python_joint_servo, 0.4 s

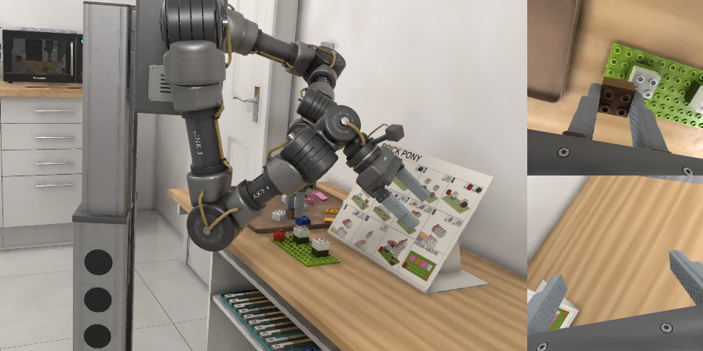R joints 6 -3 22 135 -42 -89 50, 502 -345 252, 75 -22 -63, -42 -89 -19, 110. L joints 76 18 -116 119 -70 -26 36, 345 144 83, 0 0 -100, 44 -90 0, 30. Torso joints 845. Base. Camera 112 -1443 566, 9 97 -24, 99 -7 7
right.servo_j([0.104, -0.046, 0.385, 2.362, -0.738, -1.546, 0.865])
right.gripper.move(0.110)
left.servo_j([1.323, 0.317, -2.020, 2.086, -1.214, -0.460, 0.624])
left.gripper.move(0.030)
torso.move(0.845)
base.move(0.000, 0.000, 0.000)

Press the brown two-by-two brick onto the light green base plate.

right.servo_j([0.105, -0.048, 0.386, 2.362, -0.736, -1.546, 0.860])
left.servo_j([1.339, 0.048, -1.990, 1.873, -1.225, -0.347, 0.661])
left.gripper.move(0.000)
